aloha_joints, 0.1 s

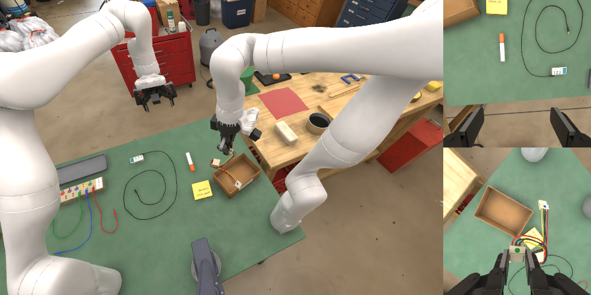R joints 83 -6 44 116 4 69 -172, 280 -174 243, 0 0 -100, -75 66 0, 22. L joints 26 40 -18 53 12 88 140, 543 11 252, 0 0 -100, 0 100 0, 85. Camera -90 -24 777, 56 -19 -80, -33 -95 0
[0.448, 0.703, -0.314, 0.920, 0.201, 1.543, 2.445, 1.00, 1.452, -0.109, 0.776, 2.020, 0.076, 1.198, -3.003, 0.26]

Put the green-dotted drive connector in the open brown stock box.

[0.448, 0.703, -0.314, 0.920, 0.201, 1.544, 2.445, 1.00, 1.446, -0.058, 0.811, 2.028, 0.041, 1.153, -2.879, 0.14]
